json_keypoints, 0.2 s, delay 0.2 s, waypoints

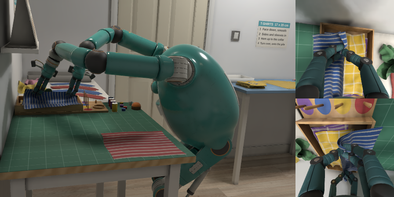R 571 68 84, 34 -4 -94, -32 93 -16, 0, tips 0 -11 142, 12 3 142, -12 -2 145. L 719 106 93, 48 1 -88, 31 -94 16, 0, tips 0 0 144, 12 -10 147, -12 -14 144. Base. Camera 215 1538 412, -1 -98 -22, -100 0 6
{"right": {"points": [530.1, 73.4, 196.5, 574.5, 58.9, 85.5, 568.0, 77.6, 82.3], "thumb": [0.0, -11.1, 142.3], "index": [11.5, 2.7, 141.7], "middle": [-11.5, -1.9, 145.3]}, "left": {"points": [661.4, 105.6, 198.8, 721.8, 96.9, 95.0, 715.6, 115.7, 91.8], "thumb": [0.0, 0.5, 143.8], "index": [11.5, -9.7, 147.1], "middle": [-11.5, -13.9, 143.8]}, "base": [0.0, 0.0, 0.000]}

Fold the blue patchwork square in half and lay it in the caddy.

{"right": {"points": [539.8, 46.1, 184.8, 582.9, 33.4, 73.1, 576.4, 52.1, 70.3], "thumb": [0.0, 4.3, 134.4], "index": [11.5, -2.4, 139.5], "middle": [-11.5, -17.4, 136.1]}, "left": {"points": [670.6, 78.1, 183.3, 730.7, 71.4, 79.2, 724.5, 90.1, 76.3], "thumb": [0.0, -19.7, 130.6], "index": [11.5, 12.7, 136.7], "middle": [-11.5, -5.8, 140.5]}, "base": [-0.1, -0.5, 0.000]}
